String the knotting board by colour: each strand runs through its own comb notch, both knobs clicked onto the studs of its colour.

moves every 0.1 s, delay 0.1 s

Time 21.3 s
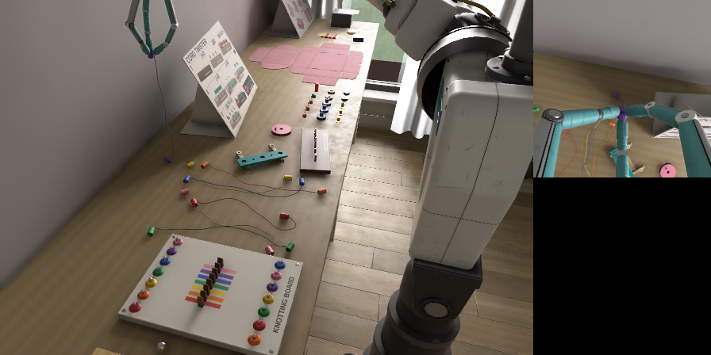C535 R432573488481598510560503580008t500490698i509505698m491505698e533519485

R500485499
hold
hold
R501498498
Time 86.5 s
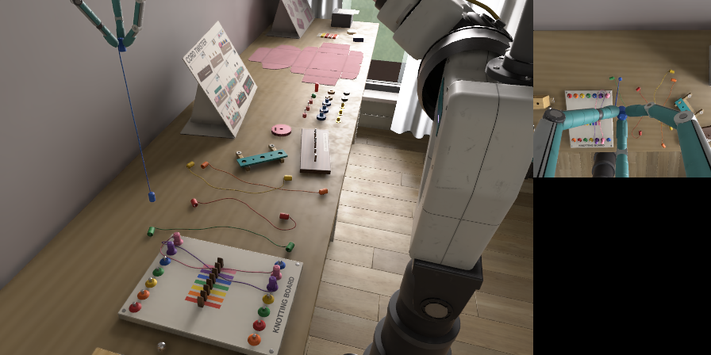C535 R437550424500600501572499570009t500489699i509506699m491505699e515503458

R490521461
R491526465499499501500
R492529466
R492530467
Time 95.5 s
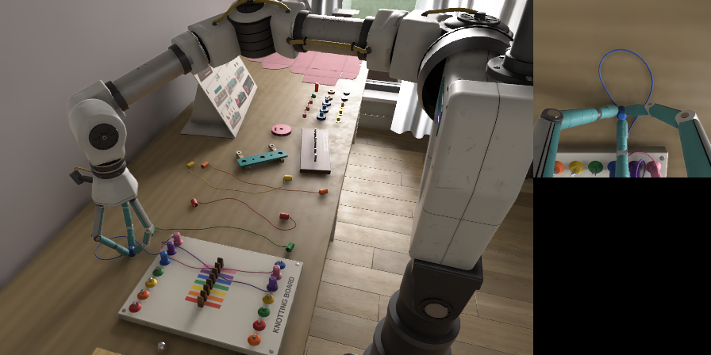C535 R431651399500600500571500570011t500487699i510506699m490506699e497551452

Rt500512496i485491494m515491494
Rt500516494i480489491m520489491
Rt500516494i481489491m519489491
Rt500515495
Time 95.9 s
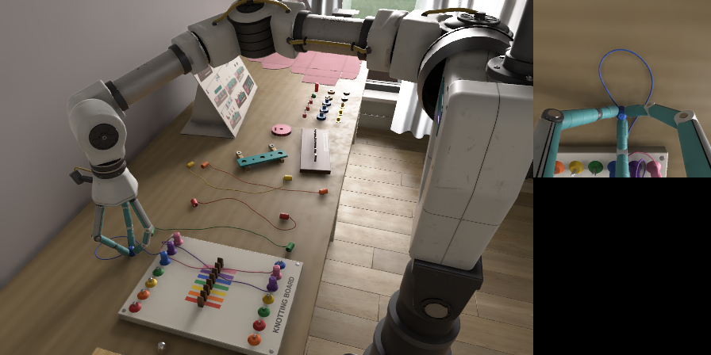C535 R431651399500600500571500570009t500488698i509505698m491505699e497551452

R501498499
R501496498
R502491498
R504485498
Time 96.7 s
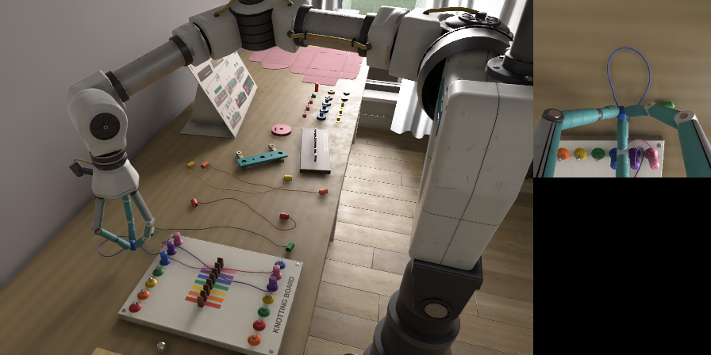C535 R433645398500600500571500570008t500489698i509505698m492505698e498546454

R553486480
R556493477
R558498474
R557500472
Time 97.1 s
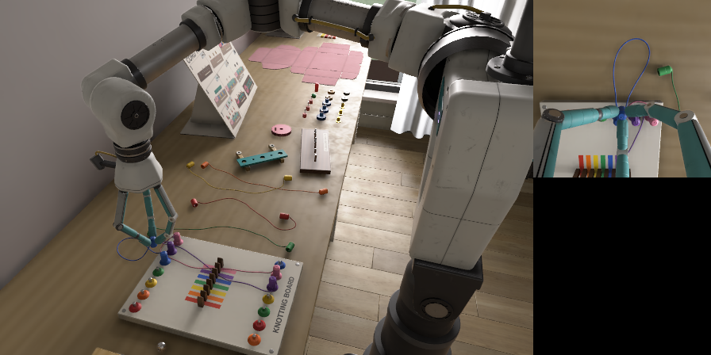C535 R448639393499600500571500570008t500489698i509505698m492505698e502539459

R557501471
R556502471e500494499
R554502472e498492495
R549501475e497495494
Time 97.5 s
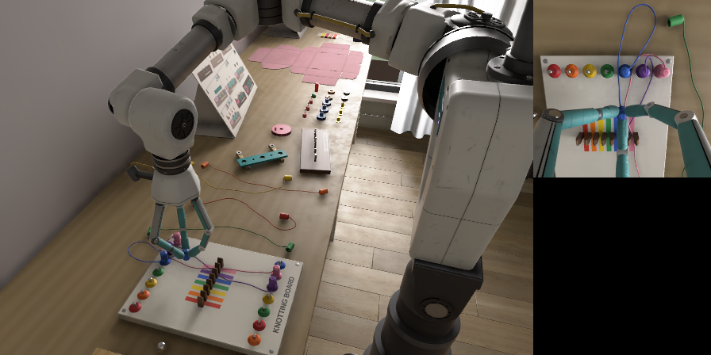C535 R466639385499600500571500570008t500489698i509505698m492505698e503537460

R540501479e497495494
R529500484e498498497
R517500491
R509500495
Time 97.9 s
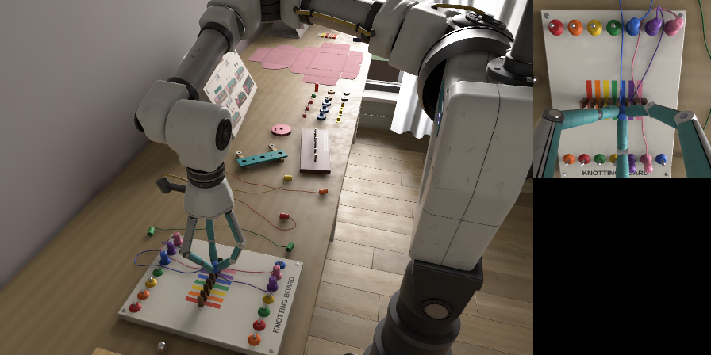C535 R479640378499600500571500570008t500489698i509505698m492505698e501535457

hold
hold
hold
hold
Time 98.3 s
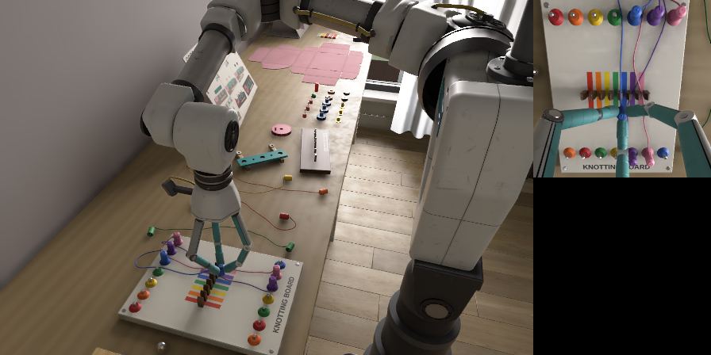C535 R482640377500600500571500570008t500489698i509505698m492505698e501535457

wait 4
R501498499
R501493499
R502488500
R503489502
R503493503
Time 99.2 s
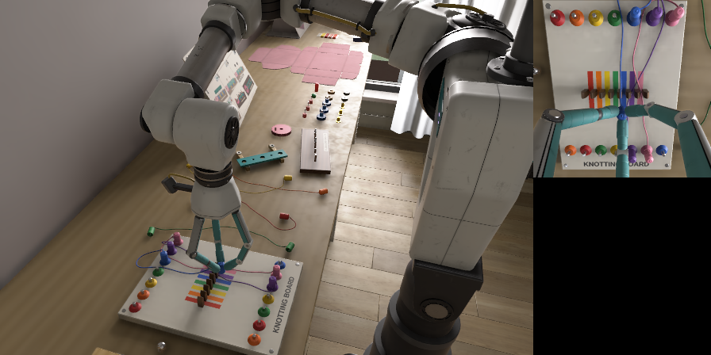C535 R482638377500600500571500570008t500489698i509505698m492505698e502534457

R503497503
hold
hold
hold
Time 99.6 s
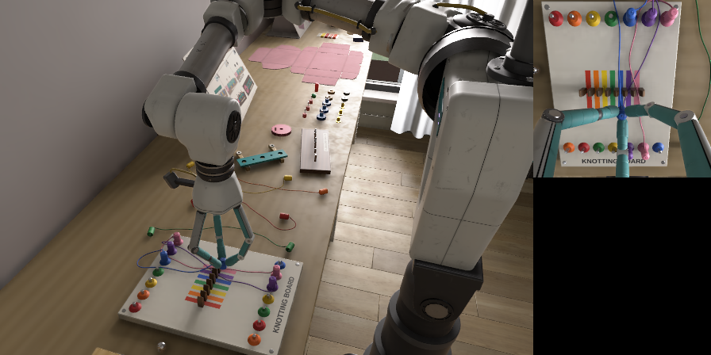C535 R482637379500600500571500570008t500489698i509505698m492505698e503533459

hold
R503508498
R506517497
R509525496
R511525495
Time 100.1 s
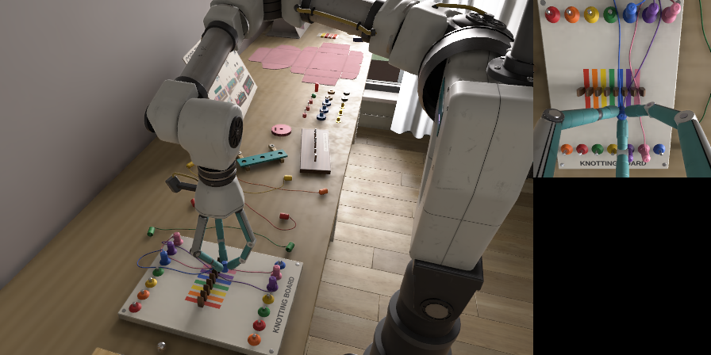C535 R483640378500600500571500570008t500489698i509505698m492505698e502534458

R513519495
R515512495
R511505496
hold
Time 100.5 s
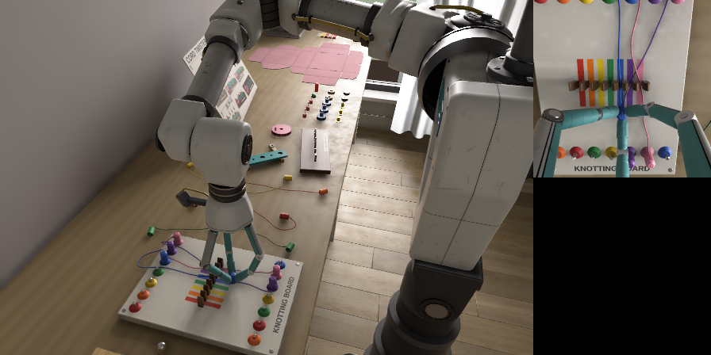C535 R487646377500600500571500570008t500489698i509505698m492505698e501538457

R503500498
hold
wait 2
R506497503
R513496508
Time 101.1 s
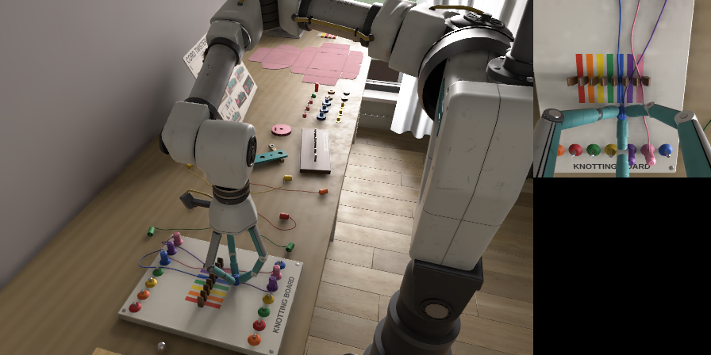C535 R488647377500600500571500570008t500489698i509505698m492505698e501539457

R522493515
R530491521e518489523
R536490523501500499500
R540490523
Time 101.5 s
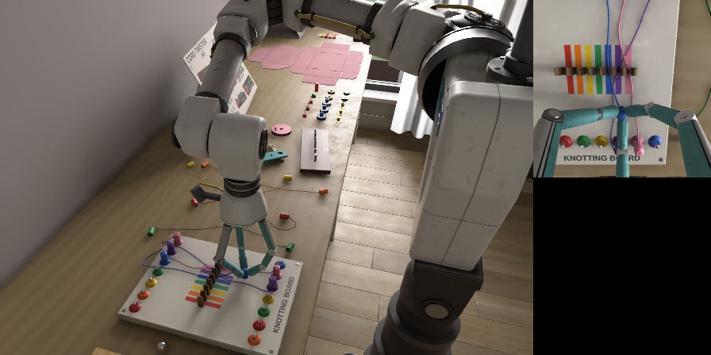C535 R494645381500600500571500570008t500489698i509505698m492505698e504537461

R539493518
R534496513501500499500
R525498507
R517499503501500499500
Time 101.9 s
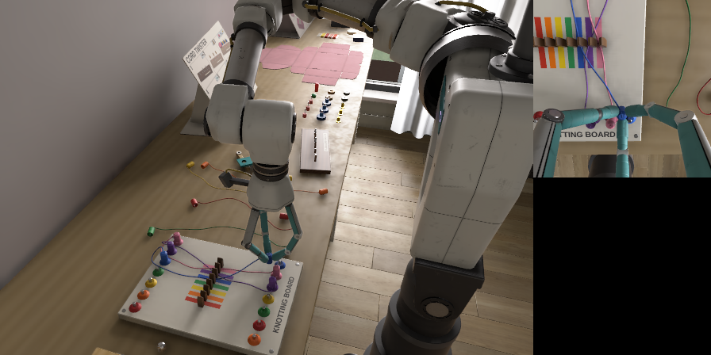C535 R506643388500600501571499570008t500489698i509505698m492505698e509534468

R509499500
hold
hold
hold
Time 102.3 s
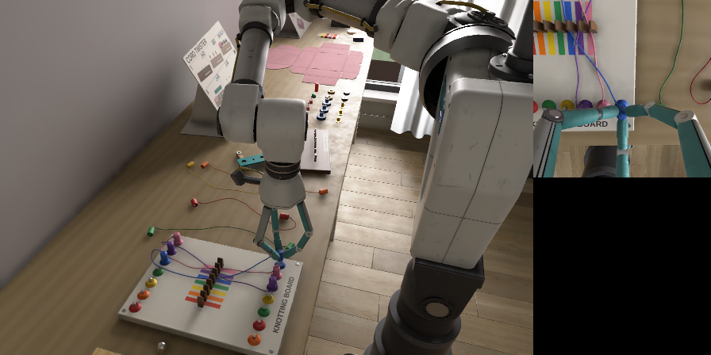C535 R510643389501600502571498570008t500489698i509505698m492505698e510534468

hold
R500500499t500517493i478487489m522487489
R501501499t500521491i473484486m527484486
R501502499t500522491i472484485m528483485
R501503499
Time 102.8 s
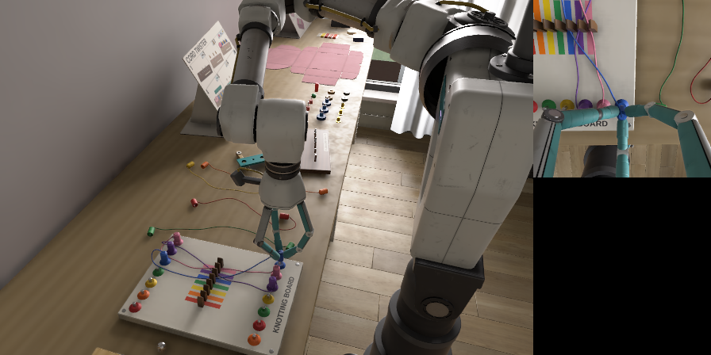C535 R510643389501600502571498570008t500489698i509505698m492506698e509534468

R500504499
R500505499
R500507499
R501508499
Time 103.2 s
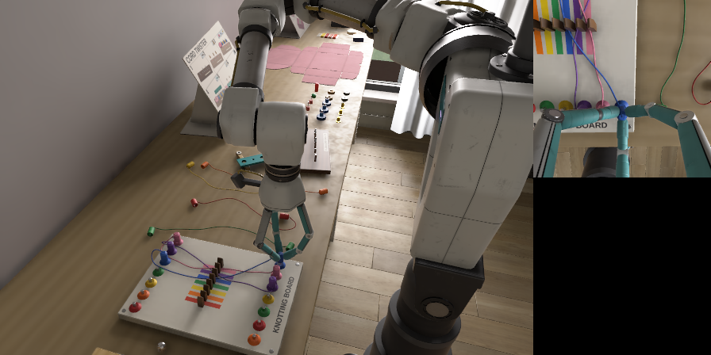C535 R510644389501600502571498570007t500490698i508505698m492506698e509535468

R501510500
R501511500
R501513500
R501513500e498507498
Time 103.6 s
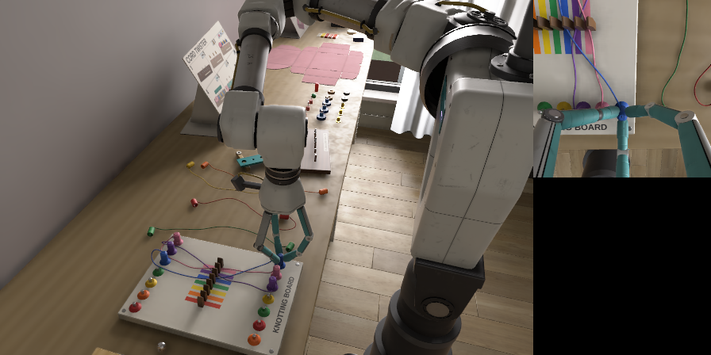C535 R510646389501600502571498570007t500490697i508506698m492506698e509536468

R501512500
hold
R501506500
R501501499
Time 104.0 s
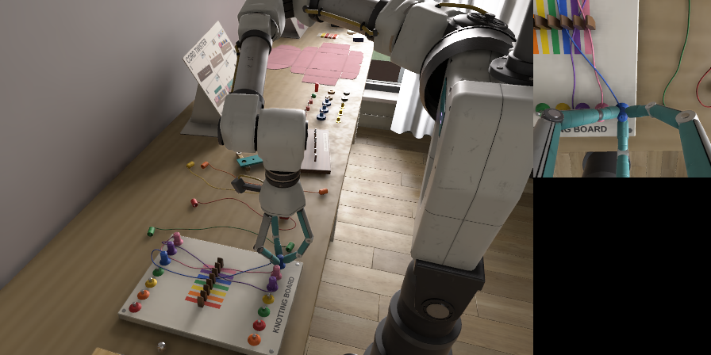C535 R510647389501600501571498570007t500490697i509506697m492506697e508536468

R501498499
R501496499
R501496499
R501496499
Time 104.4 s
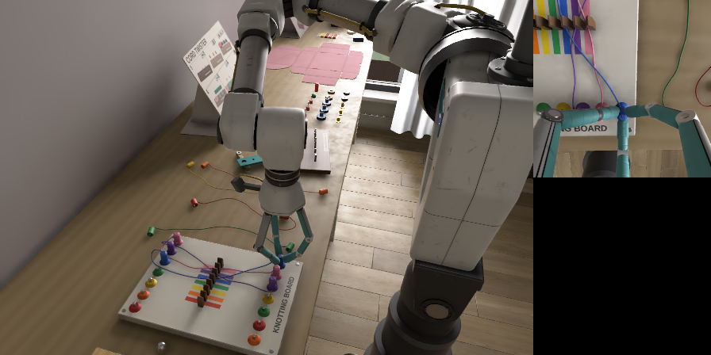C535 R510647389501600502571498570007t500490697i509506697m492506698e509536468

hold
hold
R501498499i472483487m528483486
R501499499t500515495i480488491m520488491
Rt500503500i494496498m506496498
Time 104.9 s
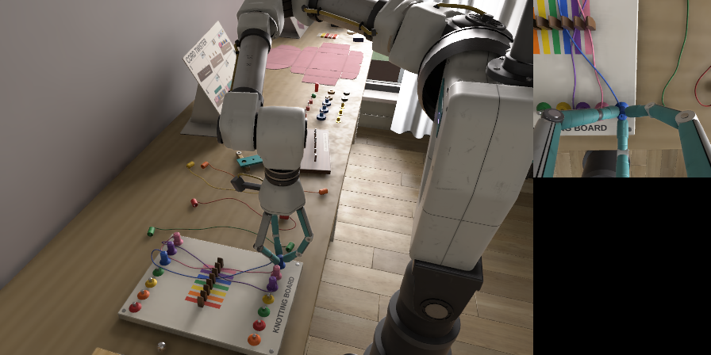C535 R510646389501600502571498570008t500489698i509505698m492506698e509536468

R501498499t500495502i504502501m495502501
R501495498t500495501i506503501m494503501
R500490499500499500500t500495501i506503501m494503501
R498484500496495500500t500495501i505503501m495503501
R495478503491491501500t500497500
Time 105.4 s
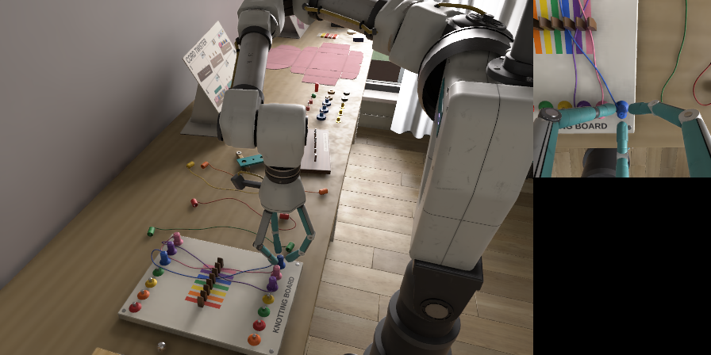C535 R510645389501600501571498571021t500483700i515508699m485509699e509535468

R482476508487488501500
R468476514485486502500e548501545
R450482519485485503500
R437490524485485504500
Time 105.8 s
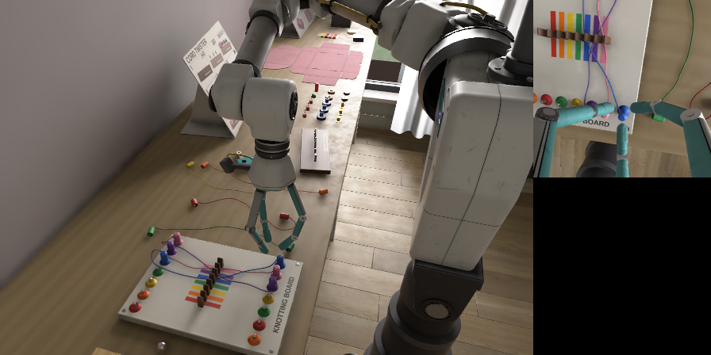C535 R503637391501599488561509579026t500481699i517510700m483510700e519534479

R429496527485485504500
R425499528485485505500
R425500529485485506500e514531512
R425500529485485507500e506531506
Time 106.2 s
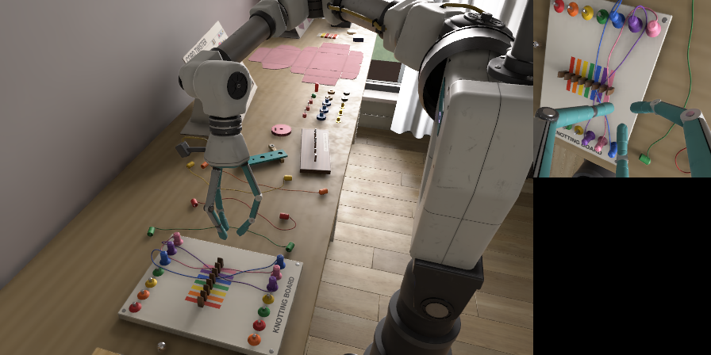C535 R481636398501596472547524585026t500481699i517510700m483510700e529541488

R425500529485485508500e498530500
R425501528485486509500e492534495
R426502528486486509500e486536489
R429505526486487510500e479537483
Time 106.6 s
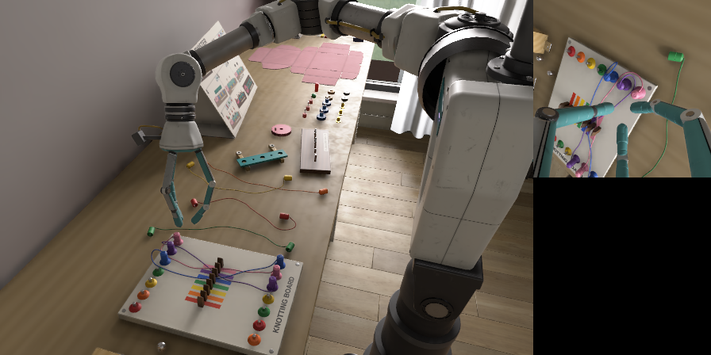C535 R457636406500590456531542585026t500481699i517510700m483510700e529550488

R442514522486487510500
R456523517485487511500
R473526512485488511500
R486524507486489511500
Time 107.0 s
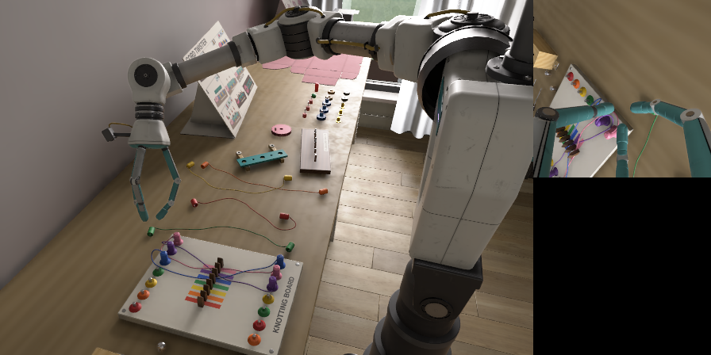C535 R438640412500581442514557581026t500481699i517510700m483510700e523562482

R495516503490492509500
hold
hold
hold
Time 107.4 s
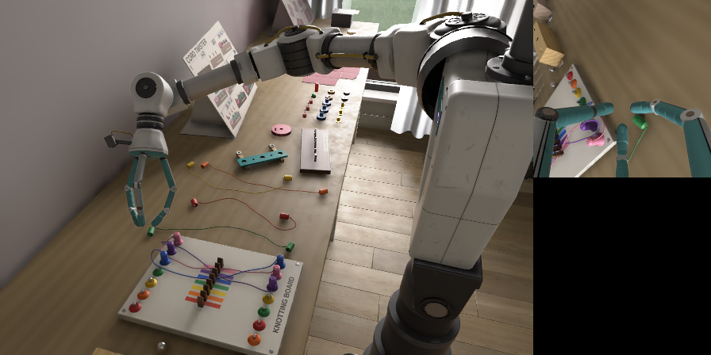C535 R435645413498574433502567574026t500481699i517510700m483510700e523572480

hold
hold
R503507504
R504515508500499500500
R505518510
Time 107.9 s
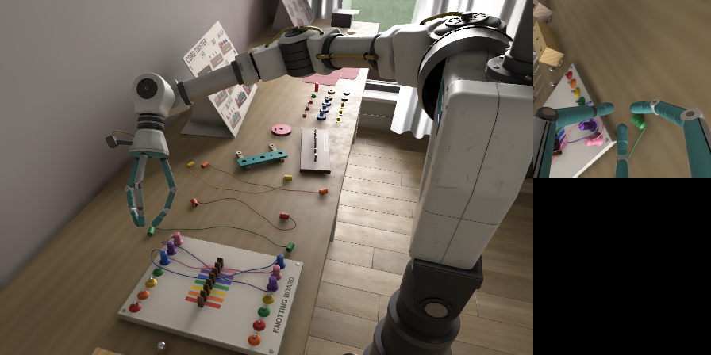C535 R436646414498574433502567574026t500481699i517510700m483510700e523573480

R503516507500498500500
R502512504
R501509501501498500500t500502500i497498500m503498500
R501506500t500505500i495497500m505497500
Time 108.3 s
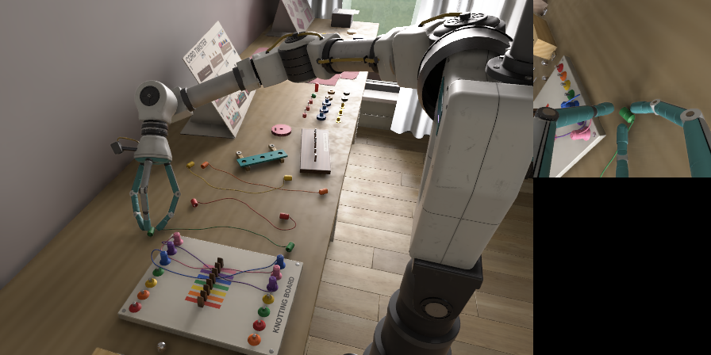C535 R437651416499574433500567574026t500481699i517510700m483510700e523576479

R501503499
R501502499t500505500i496498499m504497499
Rt500502499i496498498m504498498
R500501499t500506498i490495497m510495497
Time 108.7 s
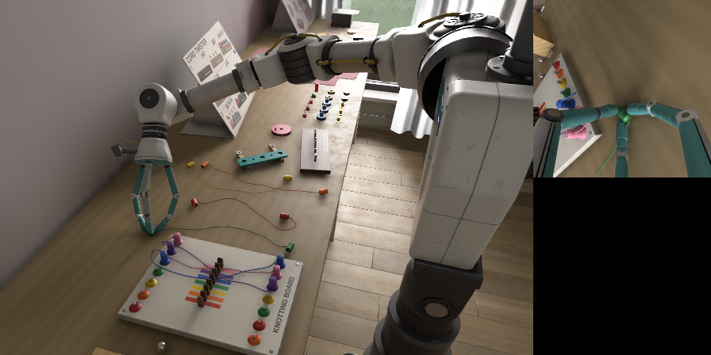C535 R437653416500575433500567575014t500487699i512506700m488506700e523576479

R500500498501500500500t500505498i490495497m510495497
R500497496508500500500
R501494493516500500500t500504499
R501492490522500500500
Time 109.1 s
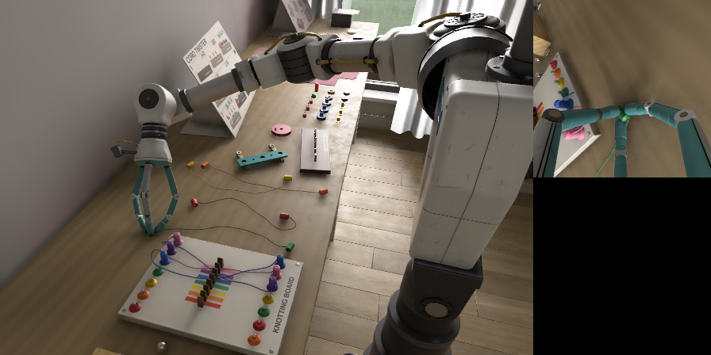C535 R437653416500577436500564577010t500489698i511504699m489504699e523576479

R501492489525500500500
R500493488526500500500e479459490
R500493488526500500500
R500494487526500499500
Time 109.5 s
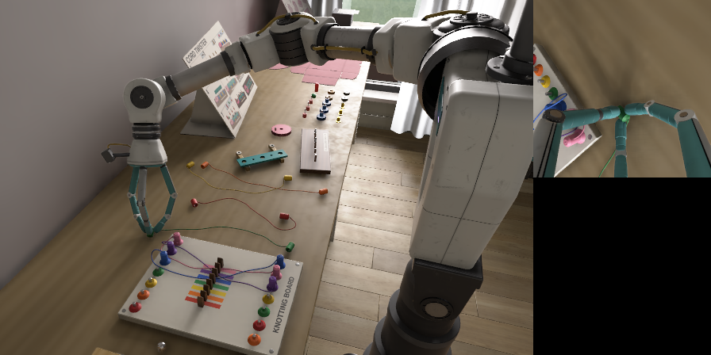C535 R437652415500591459500541591010t500490698i511504699m489504699e518565478

R500495487527500499500
R500496487527500500500
R500497487527500500500
R501498487526500500500
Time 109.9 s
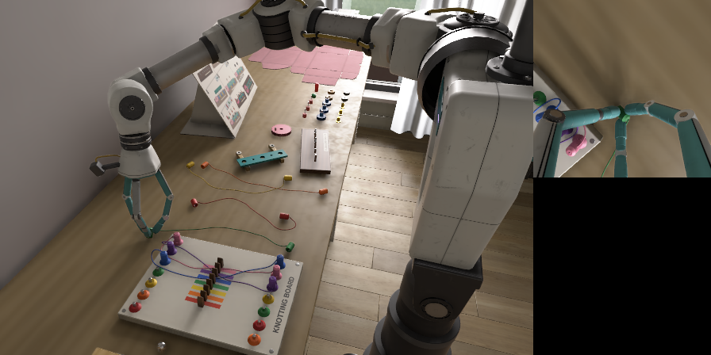C535 R437651413500599486500514599010t500490698i511504699m489504699e509552470

R500500487526500500500
R500501486527500500500
R500502486527500500500
R500503486527500500500
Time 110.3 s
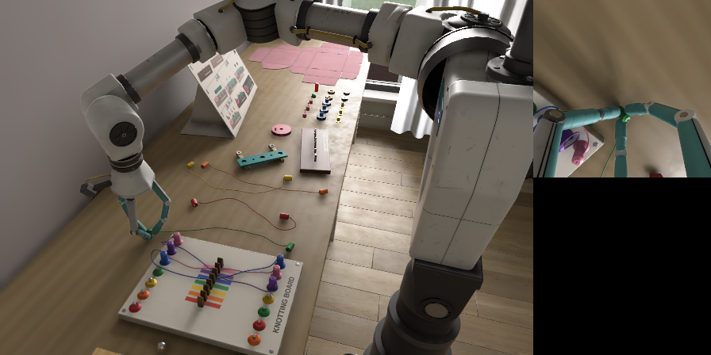C535 R437651411500599515500485599010t500490698i511504699m489504699e499544456

R500504487525500500500t500502500i493497498m507497498
R500504490518500500500t500501500i498499499m502499499
Rt500499500i501500500m499500500
Rt500498500i501501500m499501500
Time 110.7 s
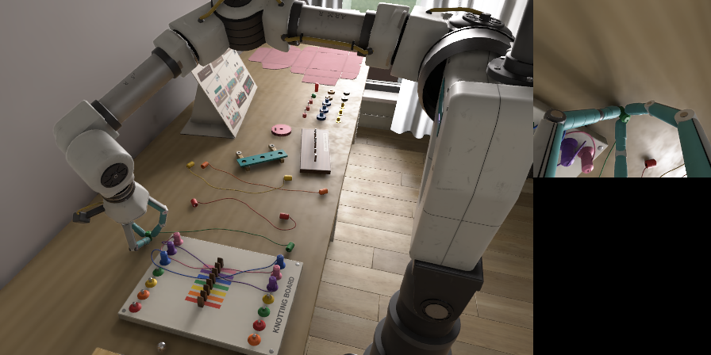C535 R437652409500592539500461592010t500491698i511504699m488504699e492542438

Rt500497500i502501500m499501500
Rt500497500i502502500m498502500
Rt500497500i503502500m497502500
R501499498t500497500i503502500m497502500
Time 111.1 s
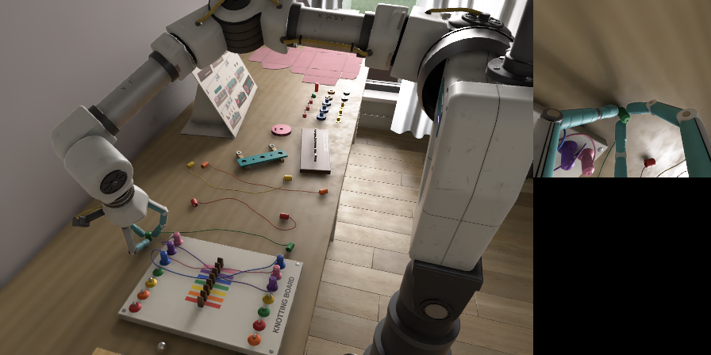C535 R437652409500591541500459591016t500487698i514506699m486506699e491543436

Rt500497500i502502500m499502500
Rt500497501m500502500
R501499499499500500500i500501500
R501498502493500500500t500498501i500501500
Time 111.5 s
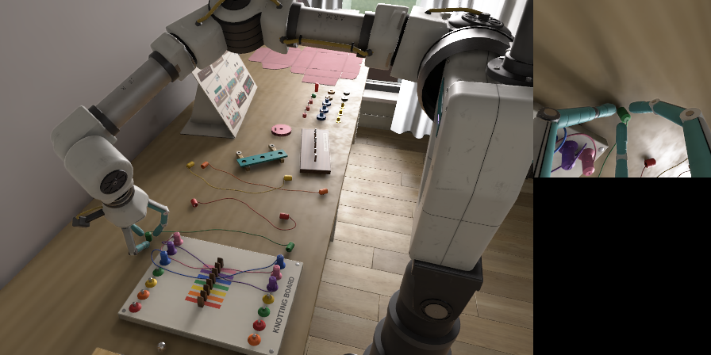C535 R437652409500591541500459591022t500484699i516508699m484508699e491543436

R501497505485500500500
R501496508479500500500t500497501
R501495509476500500500
R501495509475500501500t500499500
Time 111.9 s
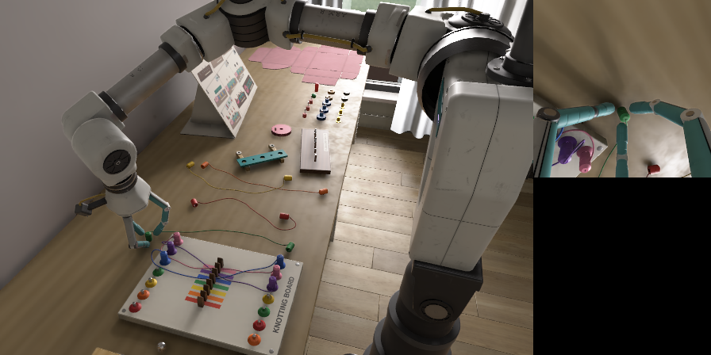C535 R437652409500597526500474597024t500481700i516509699m484509699e494543444

R500495508476500501500t500501499
R500496505482500501500
hold
hold
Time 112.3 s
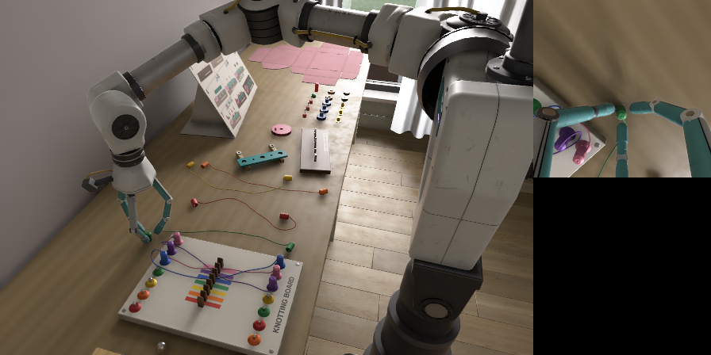C535 R437651411500600502500498600023t500482699i516509699m484509699e502546460

R500498498
hold
hold
Rt500499500
Rt500501500i498499499m502499499
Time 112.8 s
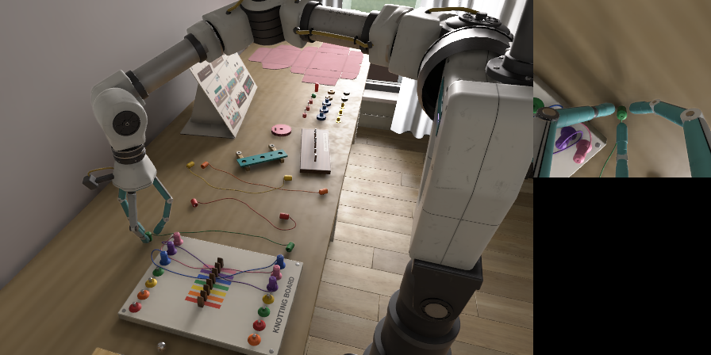C535 R437651410500600500500500600024t500482699i516509699m484509699e503547462

R501499498t500505499i492496498m508496498
Rt500503501i497498501m503498501
Rt500503501i498499501m502499501
Rt500503501i498499501m502499501
Rt500501500i499500500m501500500
